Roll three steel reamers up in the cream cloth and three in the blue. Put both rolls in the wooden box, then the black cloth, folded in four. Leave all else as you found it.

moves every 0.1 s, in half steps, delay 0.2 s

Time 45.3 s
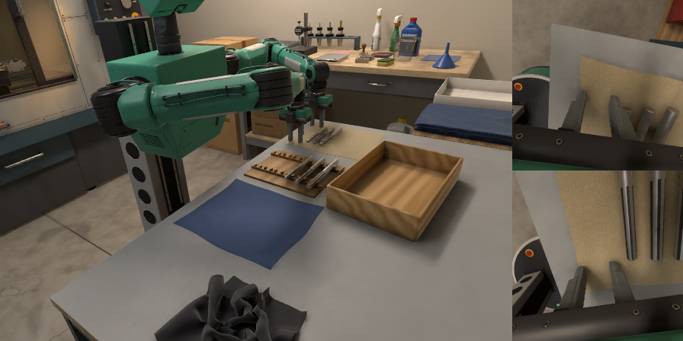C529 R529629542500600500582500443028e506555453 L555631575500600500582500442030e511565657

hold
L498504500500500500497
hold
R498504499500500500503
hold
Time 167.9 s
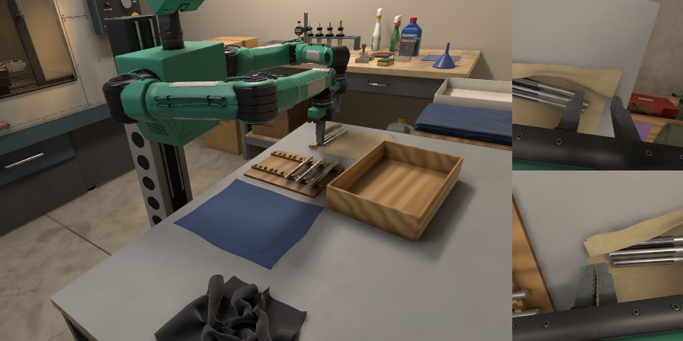C529 R551624522500600500558500582005e496561445 L571616569500600500558500582036e540568656

R498514499
R498514499
R498514499
R498510500
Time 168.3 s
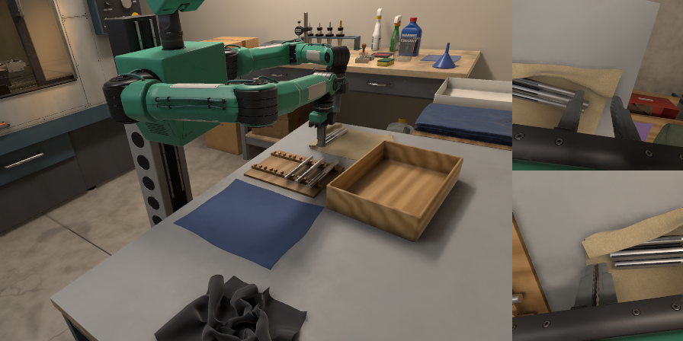C529 R551627521500600500558500582005e496563446 L571616569500600500558500582036e540568656

R498504500
hold
hold
R498498499
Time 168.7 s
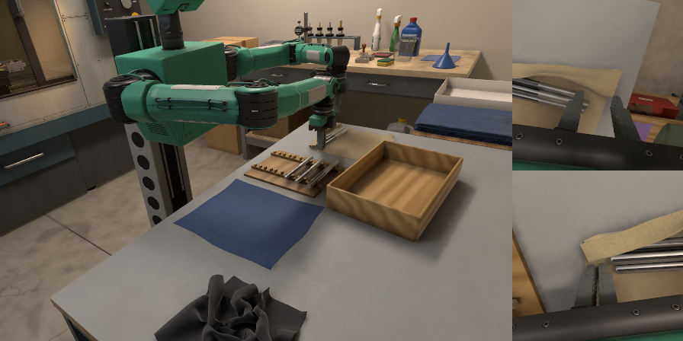C529 R551629521500600500558500582005e496564446 L571616569500600500558500582036e540568656

hold
R496498499
R493498504
R487498507
R480498513500500500497e501492504
R475498516e501490504
R474498519500500500506e501496504
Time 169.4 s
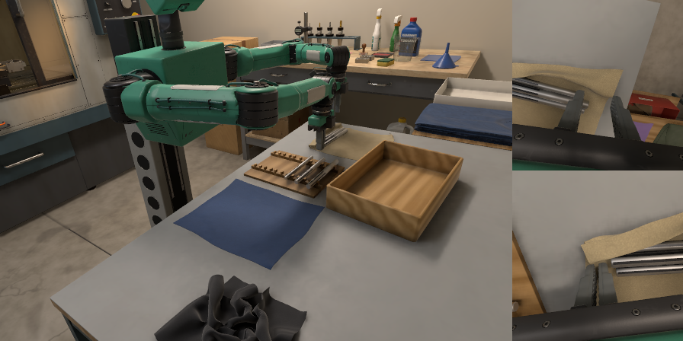C529 R549629522500600500558500582003e496563446 L571616569500600500558500582036e540568656

R474500519e501504504
R474500519
R474498519
R473498517
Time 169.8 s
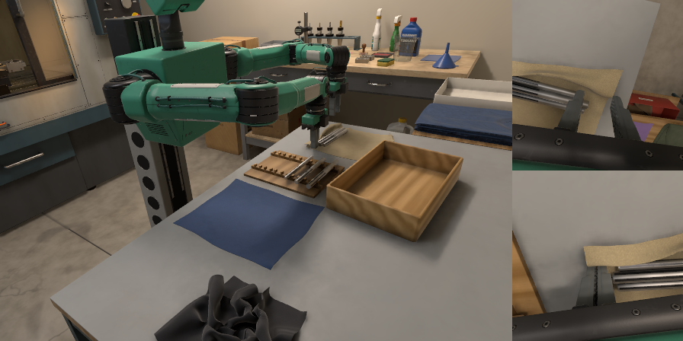C529 R544629526500600500558500582002e496562447 L571616569500600500558500582036e540569656

R473498517
R474498519
R474498519
R474498519
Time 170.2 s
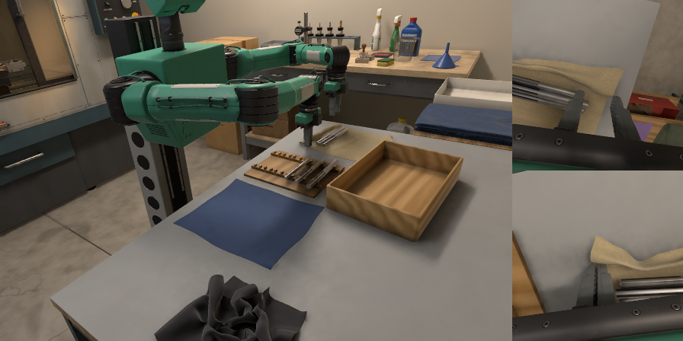C529 R539629530500600500558500582002e497562448 L571616569500600500558500582036e540569656

R476498518
R474498519
R475498516500500500509
R480492513
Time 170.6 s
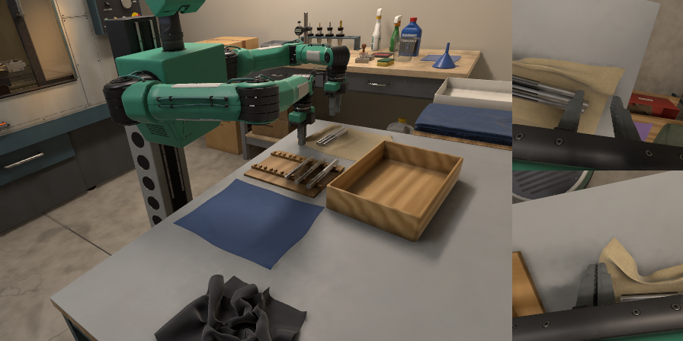C529 R534629535500600500558500582002e497562449 L571616569500600500558500582036e540569656

R486486510500500500511
R492482508
R495480505500500500511
R497478505
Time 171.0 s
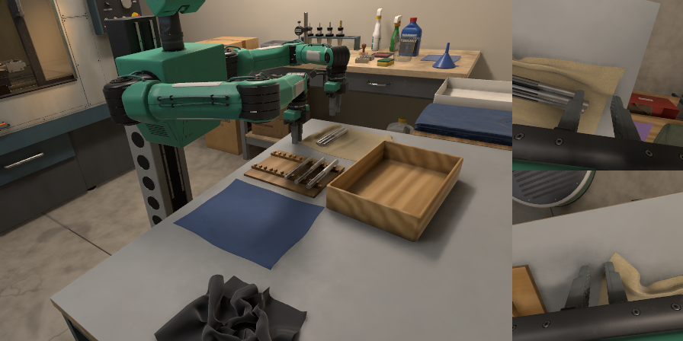C529 R530627537500600500558500582022e498560450 L571616569500600500558500582036e540569656

R497478505500500500505
R497482503
R496486501
hold
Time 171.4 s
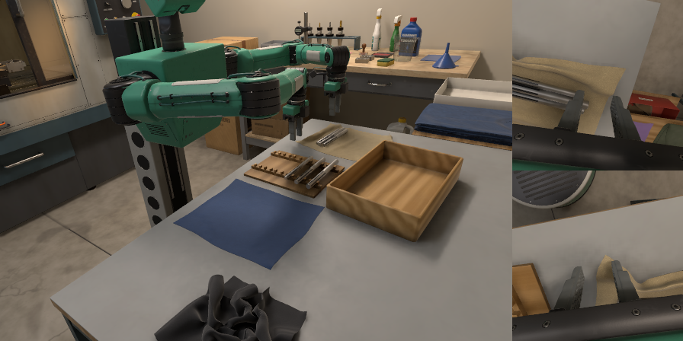C529 R530623538500600499558501582038e498558451 L571616569500600500558500582036e540569656

hold
R498498500
hold
hold
R500500498 L496500501
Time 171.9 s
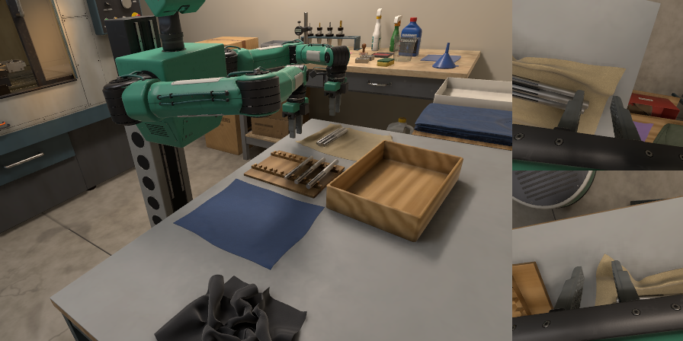C529 R530622539500600499558501582038e498558451 L571616569500600500558500582036e540569656

R502500500 L495504505500500500503
R506504501 L492512510
R511506502 L489518515
R513506501 L488522517
R515506501 L488522517
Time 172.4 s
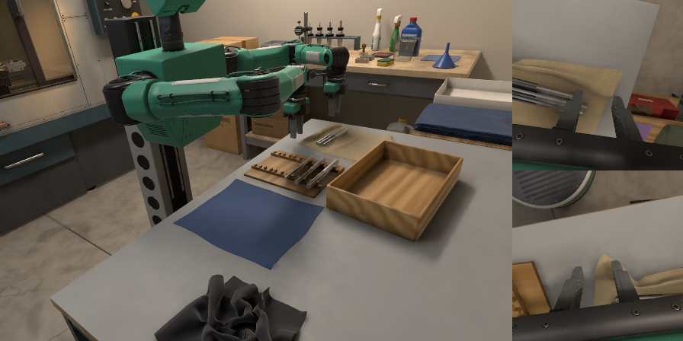C529 R532623539500600499558501582038e498558452 L570618571500600500558500582039e538570658

R515506501 L488522517
R511506502 L489520515
R506508501 L492518510
R502508500 L495516505
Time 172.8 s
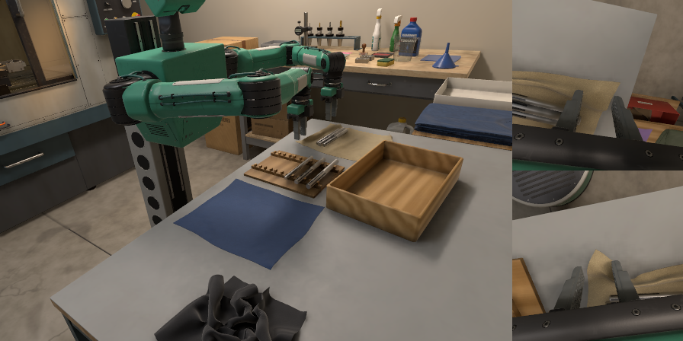C529 R535625539500600499558501582038e499560454 L568624574500600500558500582039e535570662

R498508499 L496516501
R498508500 L496514499
R498510500 L498512499
R498508500 L498510500
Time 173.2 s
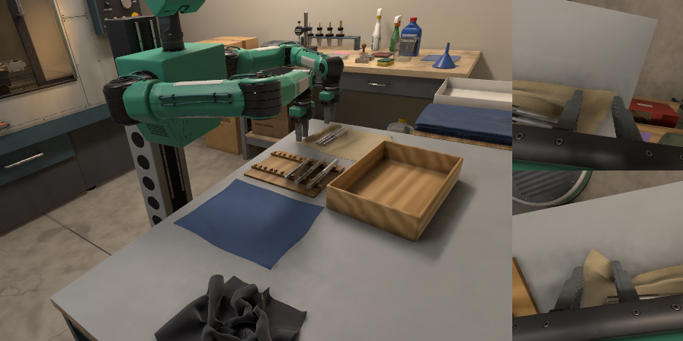C529 R536627539500600499558501582038e499561454 L567627575500600500558500582039e534571662

R498504499 L498508500
R498502499500500498497 L498504499
L498500499
hold
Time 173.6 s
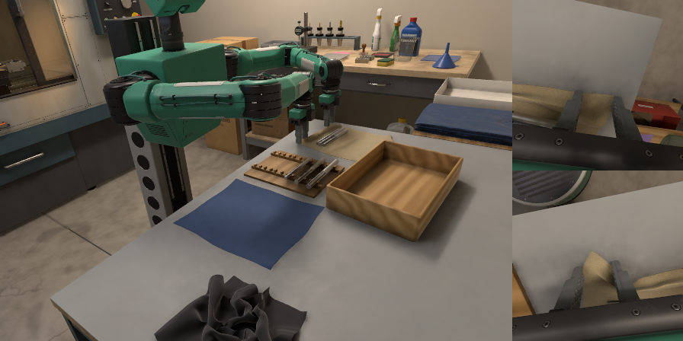C529 R536629539500600499558501582038e499562454 L567630575500600500558500582039e534572662

L498498500
hold
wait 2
R498500499502500500503 L498498499
R498502499 L498502499
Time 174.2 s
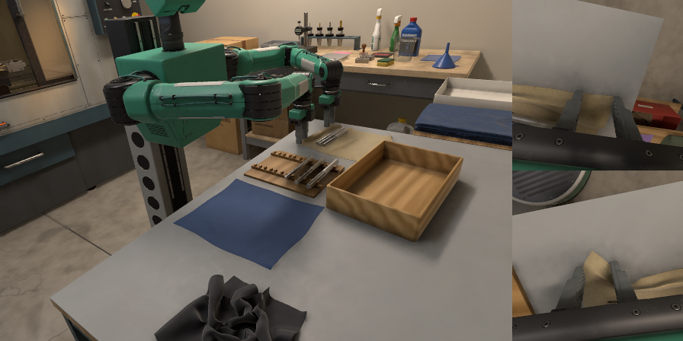C529 R536629539500600499558500582035e499562454 L567630575500600500558500582039e534572662

R498504499500500500497 L498504499
R498504500 L498504500
R496504501 L498502500
R496506499 L498504499
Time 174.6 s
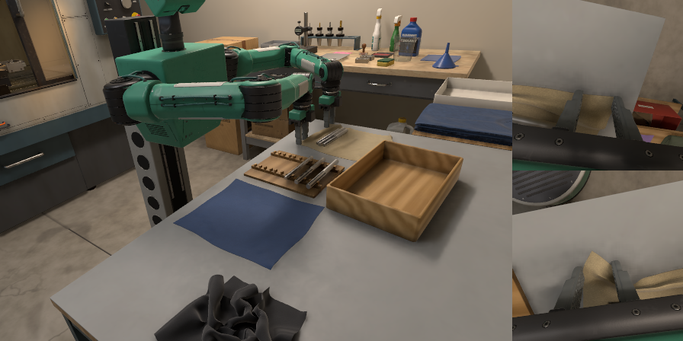C529 R536629539500600500558500582035e499562454 L567631575500600500558500582039e534572662

R498506499500500500493 L498504499500500500490
R498504499 L498504499500500500490
hold
L498504500500500500503
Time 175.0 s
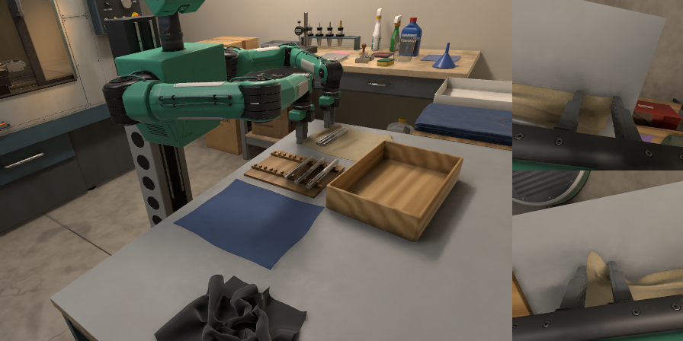C529 R536629539501600500558500582028e499562454 L567631575500600500558500582030e534572662

R498506499500500502495 L498504500500500500496
R498504499 L498502500
hold
hold
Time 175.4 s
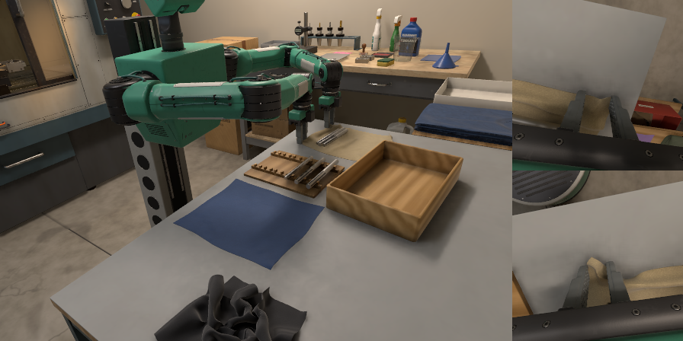C529 R536629539500600500558500582024e499562454 L567631575500600499558500582026e534572662

R498504499498500500494 L498504500502500500493
hold
hold
hold
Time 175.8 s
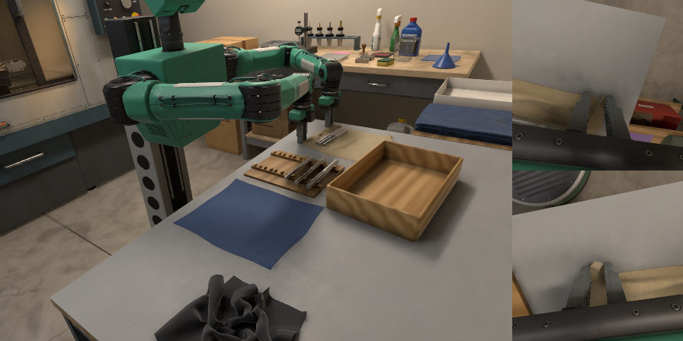C529 R536629540500600500558500582018e499562454 L567631575501600500558500582020e534572662

R498506499500500500494 L498502500500500500495
hold
R495504497 L498504500
hold
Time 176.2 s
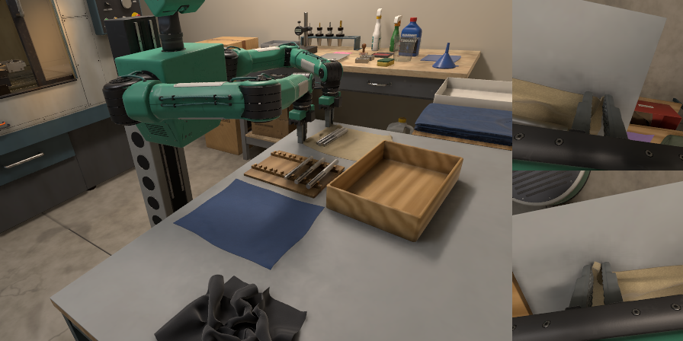C529 R536629540501600500558500582013e499562454 L567631575500600500558500582015e534572662

R498504499500500500495 L498504500500500500494
hold
R497504497499500502500 L498502500
hold
L498504500502498500495
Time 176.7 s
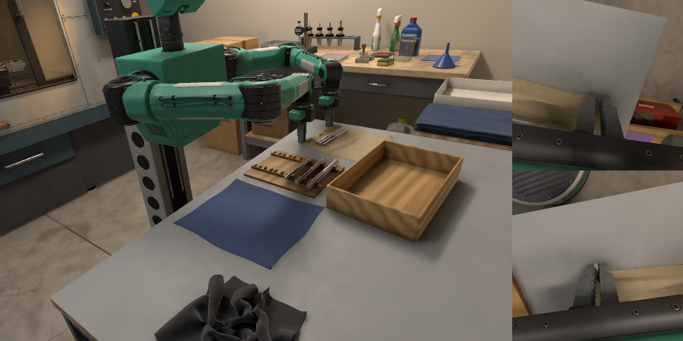C529 R536629540501600500557499582007e499562454 L567631575500600499558500582009e534572662

R497506497
hold
hold
R497504497
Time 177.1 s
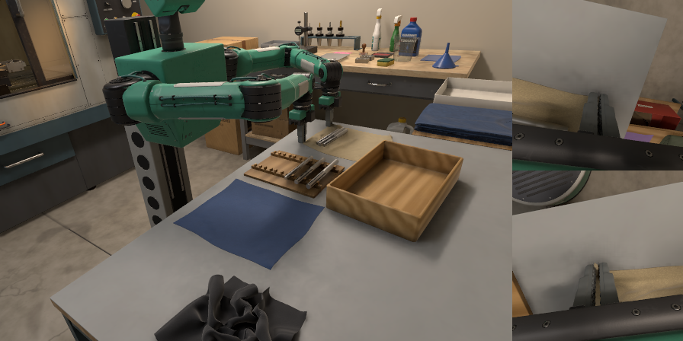C529 R536629540500600500557500582007e499562454 L567631575501600500557500582003e534572662

L500502500500500502490
R497506497500500500495
L498504500
R496504499
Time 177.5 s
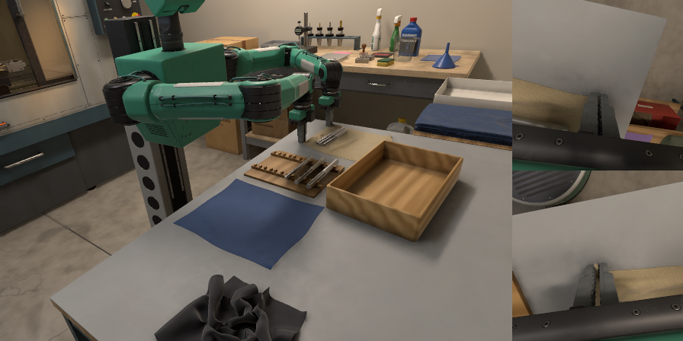C529 R536629540501600500557500582002e499562454 L567631575500600500557500582002e535572662

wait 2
L498502500
R498506499
hold
L498504500
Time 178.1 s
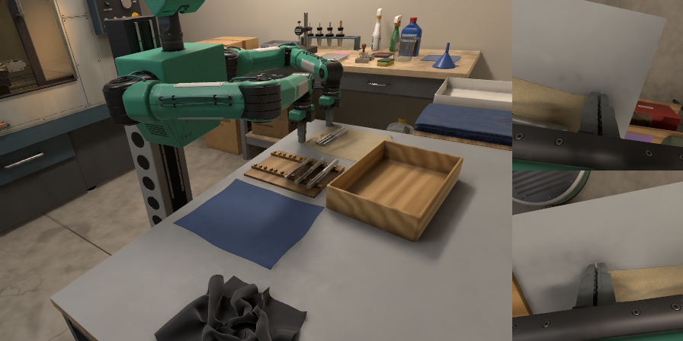C529 R536629540501600500557500582002e499562454 L567631575500600500557500582002e534572662

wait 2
R497502497500502502500 L500502500500502500500
R497500497 L500498500502502501500
R499494496501504504500 L500492498503504503500
R501486496503508505500 L501484496505506503500
R503480493506510507500 L503478495505508505500
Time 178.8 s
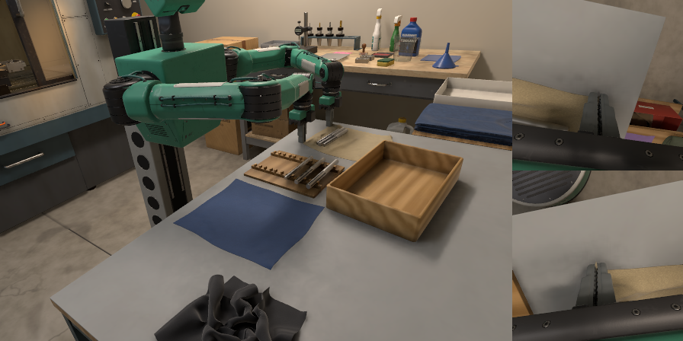C529 R536629539499600500559500581002e499562454 L567630575498600501559500581002e535572661

R504478493506510509500 L503476493506510507500
R506478492507508511500 L504476493508508508500
R508478490509506510500 L506478492511506510500
R509478487511504514500 L509478487511504514500
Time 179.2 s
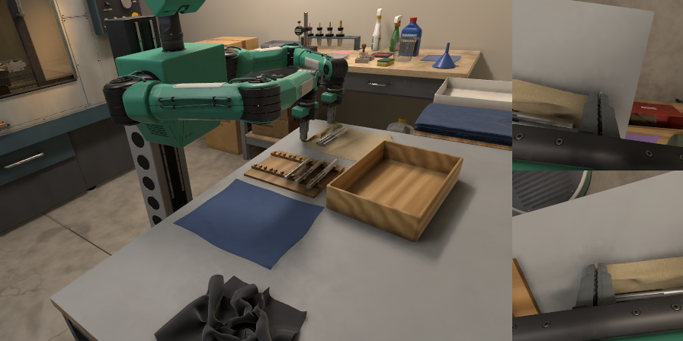C529 R537625538493600505564501577002e498563452 L569626574494600506564500577002e539572657

R511480487514502515500 L511478485514502517500
R513482487514500517500 L513480485516500517500
R515482484514500517500 L515482484516500517500
R515486484516502517500 L515486484514500517500e534488445
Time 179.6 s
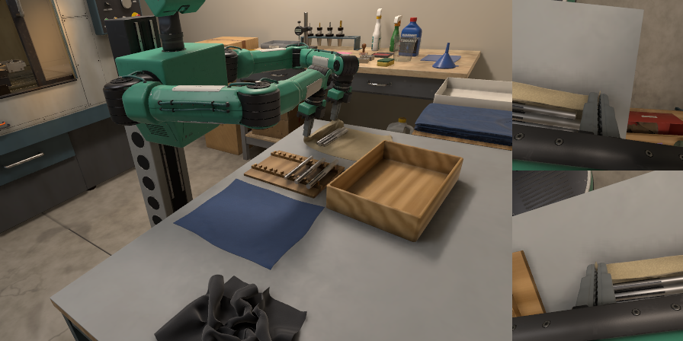C529 R541620535480597516565501576002e498565449 L572621571481597517565500576002e546572648

R517490484517502519500 L515488484517500519500e534478443
R517494484517500519500 L517492484516500517500e532476443
R517498484515500519500 L516498482516500517500e531480439
R516498482515500519500 L518498481517500519500e529480440
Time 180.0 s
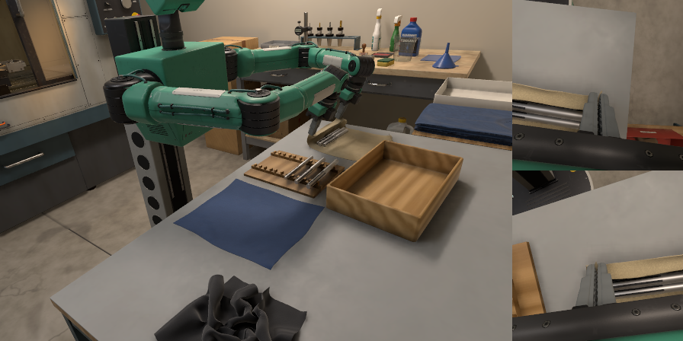C529 R544618532469591527565500576002e497570449 L576620568469591527565500576002e552569637

R517498484516500517500e503514512 L517496484515502519500e526478436
R515504484516500517500e504528518 L515500484514502517500e523474439
R513504485514500517500 L513504485516500517500e521464431
R511508487514500517500 L513508485516500515500e518464430
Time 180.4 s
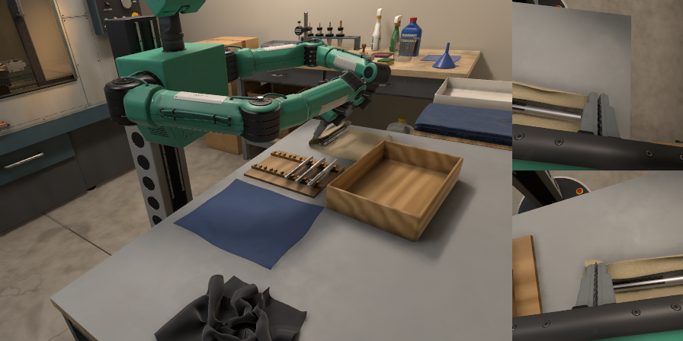C529 R549619528457582537565500576002e498575451 L580620564457582537566500575002e558563624

R512508489514500515500 L511508487514500515500e514466431
R510508489514500515500 L510508489514500515500e512470429
R508510490514500515500 L510508489514500515500e511476423
R508508490512500516500 L509508487511500514500e508478422
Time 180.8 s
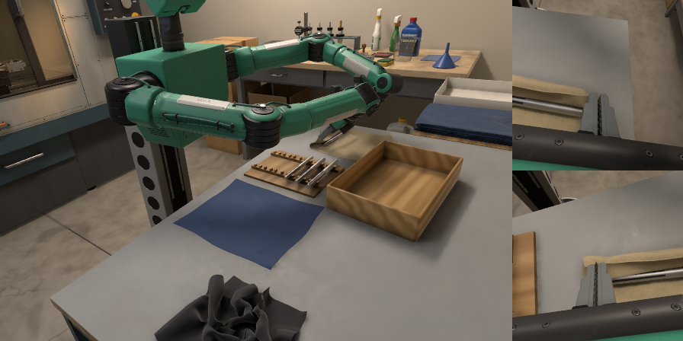C529 R552621525446570546565500576002e498580456 L583622561446570547565500576002e561556610

R508508490509500512500 L508506490511500510500e505480427
R504502493506500507500 L505502495508500506500e502486446
R499502496505500505500 L503500495
R498500499 L500498498500502502500
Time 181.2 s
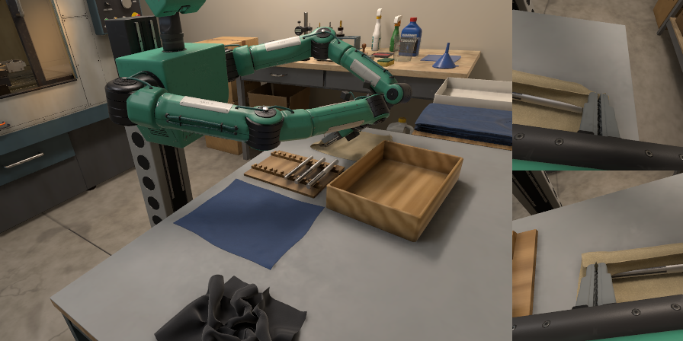C529 R554622524441563550565501576002e499583461 L585624560441563551565499576002e562551597

hold
L498498499
Le501502487
hold
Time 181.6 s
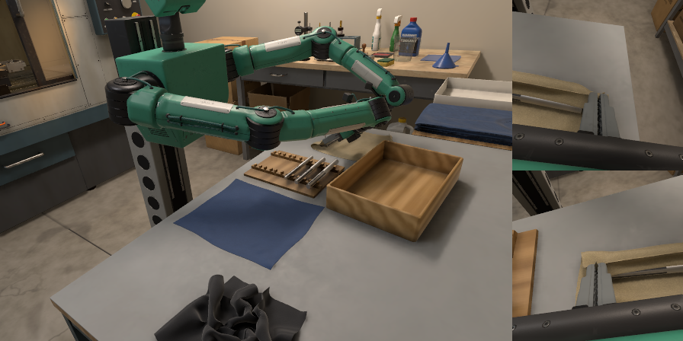C529 R554623524440561551565500576002e499584462 L585624559441562552566500575002e562551596

hold
hold
hold
hold
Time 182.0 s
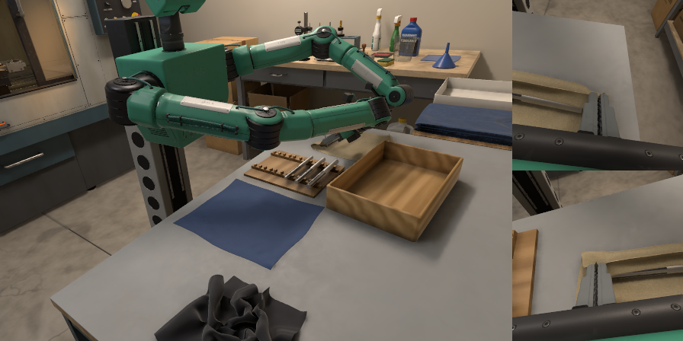C529 R554623524440561551565500576002e499584462 L585624559441562552566500575002e562550595

hold
hold
hold
hold
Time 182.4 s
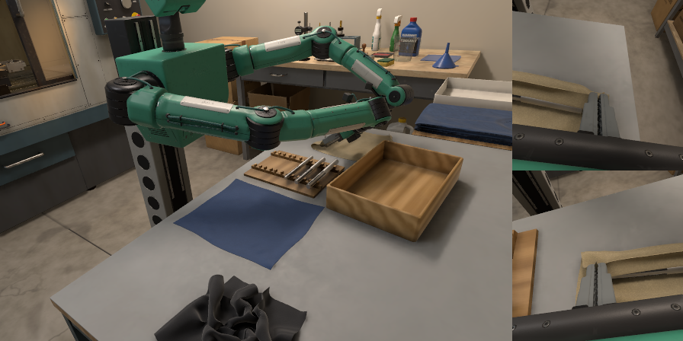C529 R554623524440561551565500576002e499584462 L585624559441562552566500575002e562550595

hold
hold
hold
R498498499 L498498499
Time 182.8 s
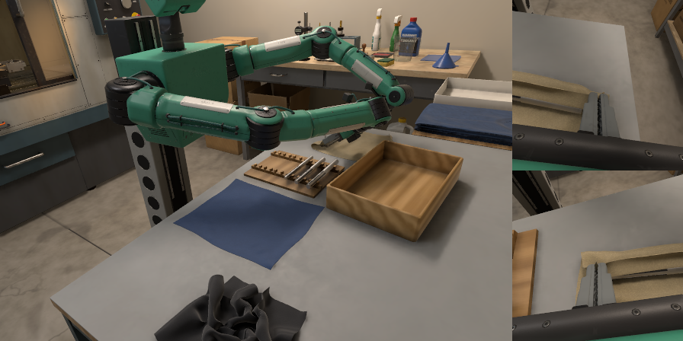C529 R554623524440561551565500576002e499584462 L585624559441562552566500575002e562550595

R499500496 L500500498
R501502496 L503502495
R503502493 L504502493
R504502493 L506502492e502508475
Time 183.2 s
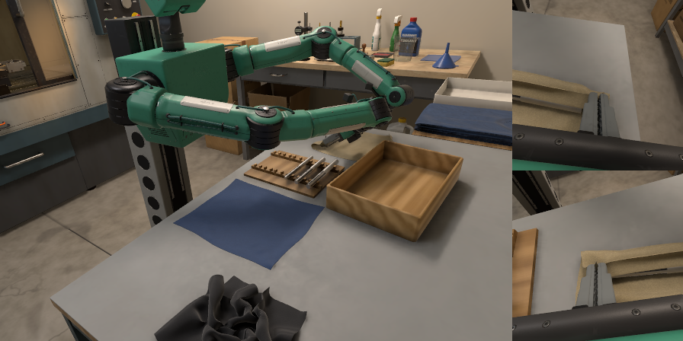C529 R555623523440561551565500576002e500584463 L586624559441562552566500575002e562551595

R504502493 L506502492e502506473
R503502493 L503502495e503506477
L501500498
L500498498
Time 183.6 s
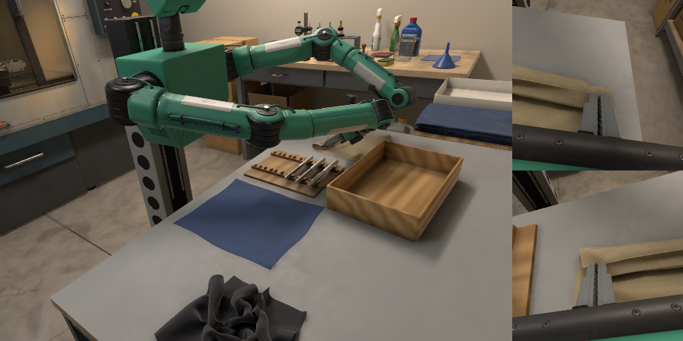C529 R556624522440561551565500576002e500583465 L588625557441562552566500575002e562551591

hold
R498498499
hold
hold
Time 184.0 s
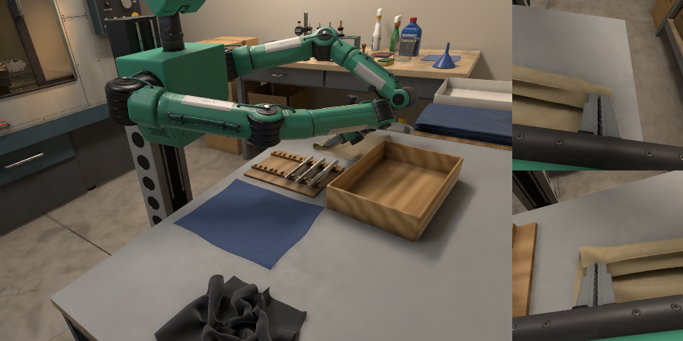C529 R557624521440561551565500576002e500583465 L588625557441562552566500575002e562551591

hold
hold
R494498499
hold
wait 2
